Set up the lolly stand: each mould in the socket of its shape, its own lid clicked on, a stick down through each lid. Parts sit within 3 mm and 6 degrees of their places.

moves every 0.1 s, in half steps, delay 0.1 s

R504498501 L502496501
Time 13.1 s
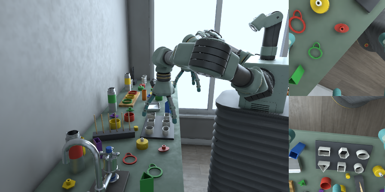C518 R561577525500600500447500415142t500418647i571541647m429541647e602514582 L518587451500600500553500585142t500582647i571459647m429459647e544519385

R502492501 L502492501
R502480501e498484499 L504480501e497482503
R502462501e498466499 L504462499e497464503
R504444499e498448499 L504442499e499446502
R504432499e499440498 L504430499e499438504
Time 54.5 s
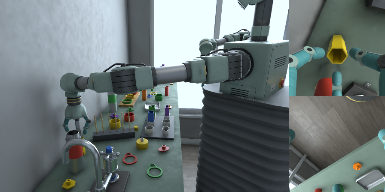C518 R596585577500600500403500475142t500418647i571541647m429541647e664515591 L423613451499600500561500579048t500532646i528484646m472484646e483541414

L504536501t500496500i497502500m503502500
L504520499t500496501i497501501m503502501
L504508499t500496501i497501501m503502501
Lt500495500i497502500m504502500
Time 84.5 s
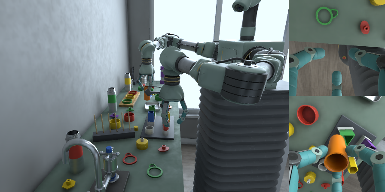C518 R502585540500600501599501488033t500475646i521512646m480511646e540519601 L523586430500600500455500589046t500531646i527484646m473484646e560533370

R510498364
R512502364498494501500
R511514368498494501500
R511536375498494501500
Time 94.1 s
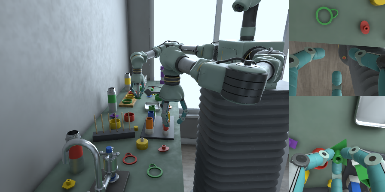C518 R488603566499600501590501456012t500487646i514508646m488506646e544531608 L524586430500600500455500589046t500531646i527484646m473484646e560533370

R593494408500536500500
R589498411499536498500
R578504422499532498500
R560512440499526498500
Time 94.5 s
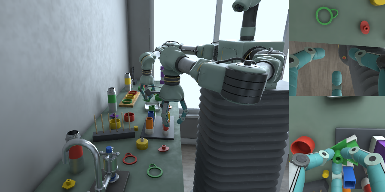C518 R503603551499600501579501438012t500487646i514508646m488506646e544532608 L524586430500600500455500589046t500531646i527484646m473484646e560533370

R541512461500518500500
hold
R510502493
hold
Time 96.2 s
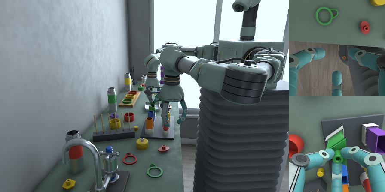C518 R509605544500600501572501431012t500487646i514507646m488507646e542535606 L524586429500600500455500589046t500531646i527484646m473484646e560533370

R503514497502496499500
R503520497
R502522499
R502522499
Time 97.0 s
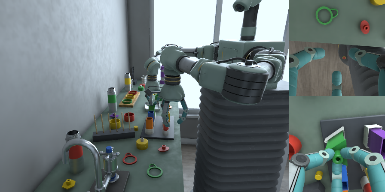C518 R510610544500600502573502432012t500487646i514507646m488507646e541537604 L524586429499600500455500589046t500531646i527484646m473484646e560533370

hold
hold
R502514501
R504504501t500505498i493496497m507496497
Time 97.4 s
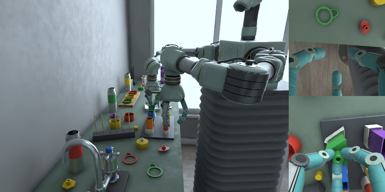C518 R509610544500600502573501432012t500487646i514508645m489507645e541537604 L524586429499600500455500589046t500531646i527484646m473484646e560533370

R504500501t500502499i498499499m502498499
R504498501t500499500i501500500m499500500
Rt500498500i502501500m498501500
R504494501t500496500i503501500m497502500
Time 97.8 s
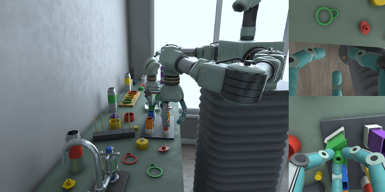C518 R509610544501600502573501432014t500486646i515508646m488507646e541537604 L523586429500600500455500589046t500531646i527484646m473484646e560533370

R505476503t500495500i504502500m496502500
R508456508t500494500i504502500m496503500
R525448537t500492501i505504501m493504501e526464534 Le497500505
R547454570500502500500t500493501m494503501
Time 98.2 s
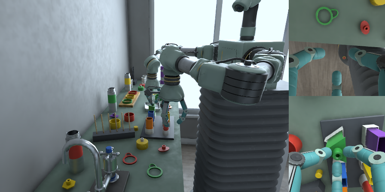C518 R510606544500600501573501432024t500480646i519510646m484510646e541536605 L523586429500600500455500589046t500531646i527484646m473484646e560533370

R565468598500504500500m495502501
R572480611
R576490616498504499500
R576494616m499501500
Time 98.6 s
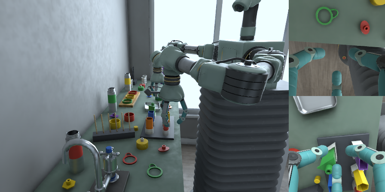C518 R520601560500600501572501431035t500474647i522513646m478512647e553531618 L524586429500600500455500589046t500531646i527484646m473484646e560533370

R575500614498504501500
R575506612500504500500
R571526607
R565546600499504498500
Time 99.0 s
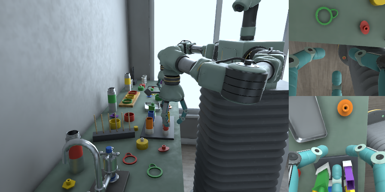C518 R533601580500600500570500429035t500474647i522513646m478513647e575532632 L524586430500600500455500589046t500531646i527484646m473484646e560533370

R553574579
R539590558500504500500
R524590533
R513572515
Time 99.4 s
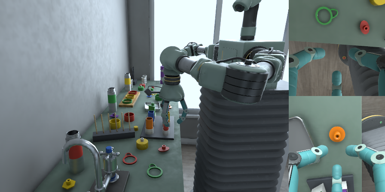C518 R541614593501600499569499428035t500474647i522513646m478513647e591536638 L524586430500600500455500589046t500531646i527484646m473484646e560533370

R505544505
hold
hold
hold
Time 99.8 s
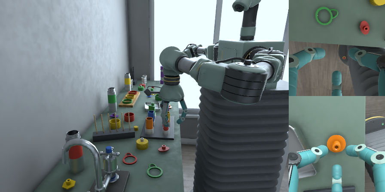C518 R542622594501600500569499428035t500474647i522513646m478513647e591538638 L523586430500600500455500589046t500531646i527484646m473484646e560533370

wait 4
R501496498
hold
hold
R501520498500502500500t500502499i498499499m502498499
R501544498501502502500t500506498i493496497m507496497
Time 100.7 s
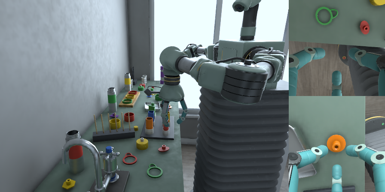C518 R542622594501600500569499427035t500474647i522513646m478513647e591538638 L524586430500600500455500589046t500531646i527484646m473484646e560533370

R502556499t500505500i496498500m504498500
R502550499
R502532499t500502501i499499502m501499502
Rt500504501i497498501m503498501
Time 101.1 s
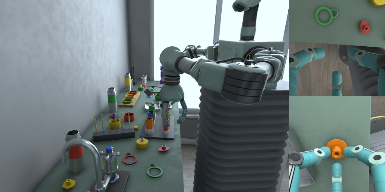C518 R542630594500600500568500427026t500479646i518511646m482511646e589541637 L523586430500600500455500589046t500531646i527484646m473484646e560533370

Rt500504500i496498500m504498500
Rt500505500i495497500m505497500
Rt500506500i495497500m505497500
Ri496497500m504497500
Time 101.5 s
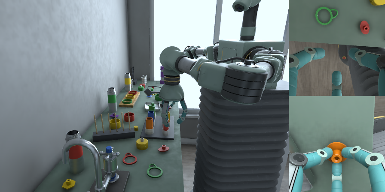C518 R542632594500600500568500427018t500484647i515509647m485509647e588541637 L524586430500600500455500589046t500531646i527484646m473484646e560533370

Rt500501499i498499499m502499499
Rt500504497i494496496m506497496
R502486499t500507496i490494494m510494494
R501462498t500508496i490494494
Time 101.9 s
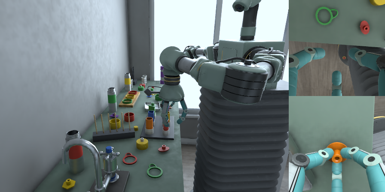C518 R542632594500600500568500427014t500485647i513508647m487508647e588541637 L524586430500600500455500589046t500531646i527484646m473484646e560533370

R497432490500496500500e503478503
R490406478500492500500e494472500
R480394458500490500500
R467398434500490500500
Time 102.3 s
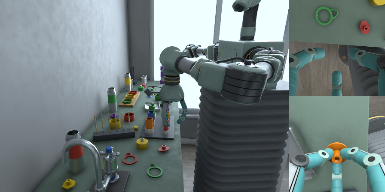C518 R541623593500600500569500428012t500486646i512507646m488507646e589538638 L524586430500600500455500589046t500531646i527484646m473484646e560533370

R457412412502488499500
R449432398502488499500
R442446390500488500500
R441458386500488500500e377478431
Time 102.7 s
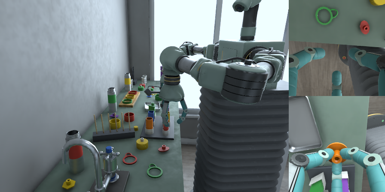C518 R534608580500600500574500433012t500486646i512507646m488507646e578534633 L524586430500600500455500589046t500531646i527484646m473484646e560533370

R440462382500488500500e378476422
R440464382500488500500e382474411
R440464382500490500500
R440464382498490501500
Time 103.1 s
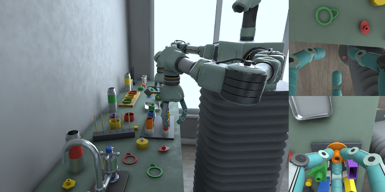C518 R523601561500600501579500438012t500486646i512507646m488507646e557531621 L523586430500600500455500589046t500531646i527484646m473484646e560533370

R442468383498488501500
R443468387498488501500
R449470400501490502500
R459476420501492502500
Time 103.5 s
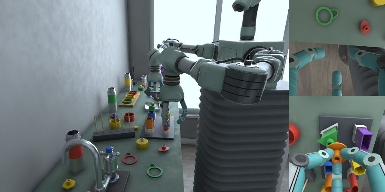C518 R513596541500600500583500444012t500486646i512507646m488507646e541527604 L523586429500600500455500589046t500531646i527484646m473484646e560533370

R475482447
R489490474
hold
R502498501498500501500
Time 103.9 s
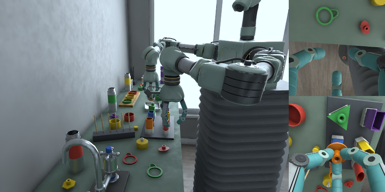C518 R507593529500600501584501446012t500486646i512507646m488507646e534525594 L523586429500600500455500589046t500531646i527484646m473484646e560533370

R502498501
hold
hold
hold
R503498503
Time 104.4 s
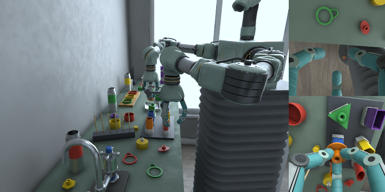C518 R507593529500600500584500446012t500486646i512507646m488507646e534525594 L523586429500600500455500589046t500531646i527484646m473484646e560533370

hold
hold
Ri492494495
hold
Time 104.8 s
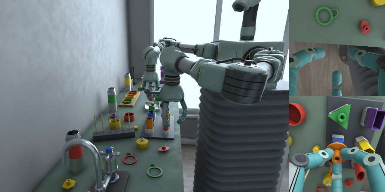C518 R507593530500600500584500446012t500486646i512507646m488507646e535525594 L524586429500600500455500589046t500531646i527484646m473484646e560533370

hold
B500499504
R502498501 B499497516
B498493533
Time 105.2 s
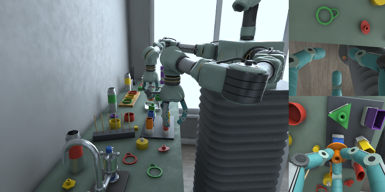C518 R507593529500600500585500447013t500486646i513507646m488507646e534525594 L524586429500600500454500589046t500531646i527484646m473484646e561533370

B497489549
B497487560
B496486566
B496486567
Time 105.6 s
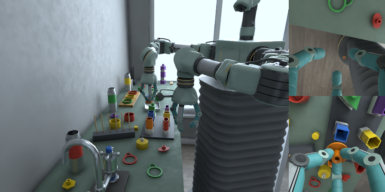C518 R504593515500600500592500461013t500486646i513507646m488507646e523526585 L536586419500600500441500581046t500531646i527484646m473484646e579533366

B497486564
B498488555
B498491541
B498495524
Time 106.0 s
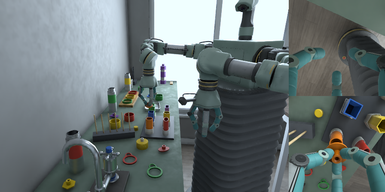C518 R503593499500600500597500477013t500486646i513507646m488507646e509525570 L552586410500600500428500569046t500531646i527484646m473484646e604533366

hold
hold
hold
hold
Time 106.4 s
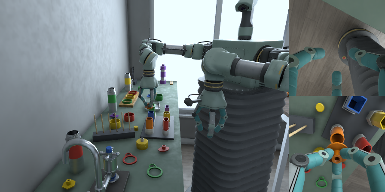C518 R504593497500600500598500480013t500486646i513507646m488507646e506526567 L555586409500600500426500568046t500531646i527484646m473484646e610533366

hold
hold
R503512503
R502528501
R503546503
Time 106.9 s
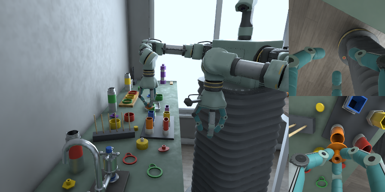C518 R504593497500600500598500480013t500486646i513507646m488507646e506526567 L555586409500600500426500568046t500531646i527484646m473484646e610533366

R502554501
R503552503
R502542501t500508496i491494496m508494496
R502524501
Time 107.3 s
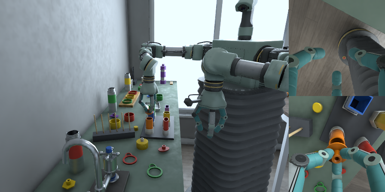C518 R504602497500600500598500480013t500486646i513507646m488507646e506531566 L555586409500600500426500568046t500531646i527484646m473484646e610533366

R502510501
hold
hold
hold
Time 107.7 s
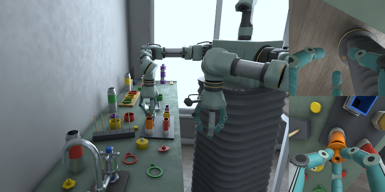C518 R504605497500600500598500480012t500486646i513507647m488507646e506533566 L555586409500600500426500568046t500531646i527484646m473484646e610533366

R501504502501500498500
R501512502503500495500
R501520502
R501522502
R503522503
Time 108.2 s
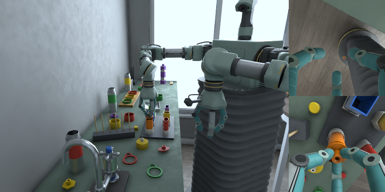C518 R504607497502600501598499480012t500486646i513507647m488507646e506535565 L555586409500600500426500568046t500531646i527484646m473484646e610533366

R503522503
R503522503
R503526503
R501528504t500507497i490495495m509495495
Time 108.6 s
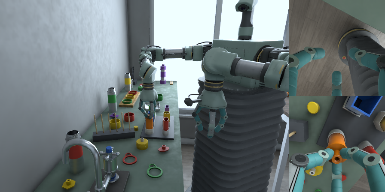C518 R504609497501600501598499480012t500486646i513507646m488507646e506536565 L555586409500600500426500568046t500531646i527484646m473484646e610533366

hold
hold
hold
R503524503
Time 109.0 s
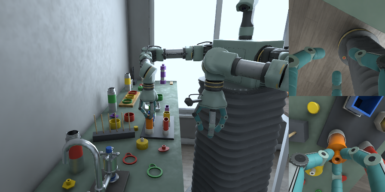C518 R504610497501600501598499480012t500486645i513507646m488507645e506537565 L555586409500600500426500568046t500531646i527484646m473484646e610533366

hold
R503518503
R503508503
R503502503t500503499i495497498m505497498
R503500503t500500499i499500500m501500500
R503498503t500498500i501501500m499501500
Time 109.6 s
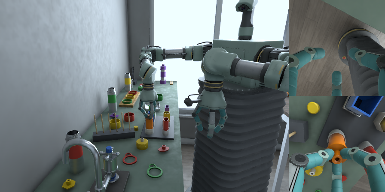C518 R504610497502600501598499480013t500486645i513507646m488507646e506536565 L555586409500600500426500568046t500531646i527484646m473484646e610533366

Rt500497500i502501500m497501500
R502488501t500497500i503502500m496502500
R502466501500498500500t500493500i506503500m494503500
R511456478500496500500t500492500i507504500m493504500
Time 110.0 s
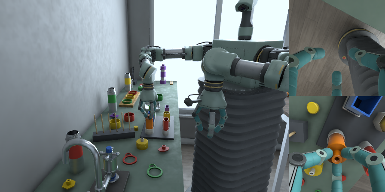C518 R504609497502600501598498480019t500483645i515509646m485509646e506536565 L555586409500600500426500568046t500531646i527484646m473484646e610533366

R528466442500492500500t500493501m494503501
R543490407500490500500m496502501
R551510386499488502500i502501501
R552524382499488502500
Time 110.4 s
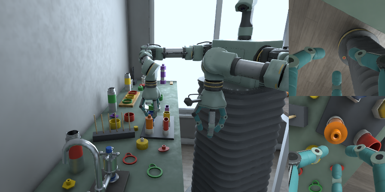C518 R508605487502600501599498484033t500475646i521512646m479512646e505533558 L555586409500600499426500568046t500531646i527484646m473484646e610533366

R552534382499488502500t500499500m499501500
R550544388498488501500
R546556398498488501500
R538562421498488501500
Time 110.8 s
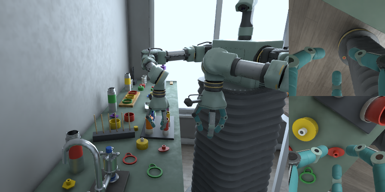C518 R516611466501600501600499491036t500474646i522513647m478513646e507538537 L555586409500600500426500568046t500531646i527484646m473484646e610533366

R525560447498490501500
R514546475
R506526492
hold
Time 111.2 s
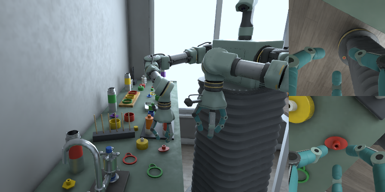C518 R520621457501600501600499497036t500474646i522513647m478513646e510545525 L555586409500600500426500568046t500531646i527484646m473484646e610533366

hold
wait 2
Rt500501500i497498499m502499500
Rt500504499i493496497m506496498
Rt500501500i498499499m501499500
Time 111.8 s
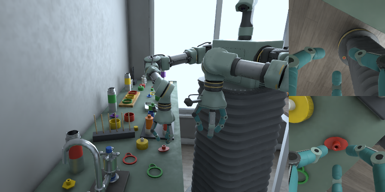C518 R520622457501600501600499497035t500474646i522513647m478513646e510546525 L555586409500600500426500568046t500531646i527484646m473484646e610533366

Rt500504499i495497498m505497498
R501510502t500500501i501500501m500500501
R501534502499500502500t500503499i496498499m505497498
R501552502t500503501i499500502m502499502
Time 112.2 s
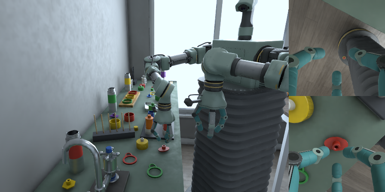C518 R520622457501600500600499497026t500477646i517510645m482510645e510546525 L555586409500600500426500568046t500531646i527484646m473484646e610533366

R501554504i498499501m502499501
R501540502t500503501i498499502m502499502
Rt500505500i496498500m504498500
Rt500505500i496498500m505497500
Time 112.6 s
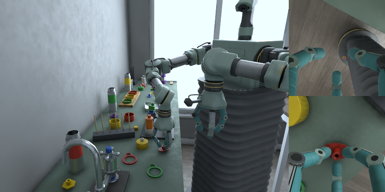C518 R520631457500600500600500497021t500480647i516509647m484509647e511552524 L555586409500600500426500568046t500531646i527484646m473484646e610533366

R501500504t500505500i495497500m505497500
Rt500501500i498499500m502499500
Rt500503498i496497497m504497497
Rt500506497i492495495m508495495
Rt500508496i491494494m510494494
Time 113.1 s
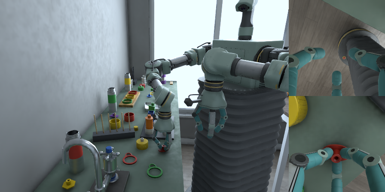C518 R520632457500600500600500497014t500484647i513507647m487507647e512553524 L555586409500600500426500568046t500531646i527484646m473484646e610533366

R501494502m509495495
R501476502500492500500
R501454504500484500500i492495496
R502434506500472500500
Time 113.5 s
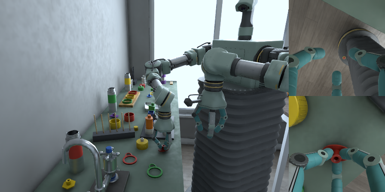C518 R520631457500600500600500498012t500485646i512507646m488507646e512552524 L555586409500600500426500568046t500531646i527484646m473484646e610533366

R504424507500464500500
R504420513500458500500
R506420521500456500500
R505422534500456500500
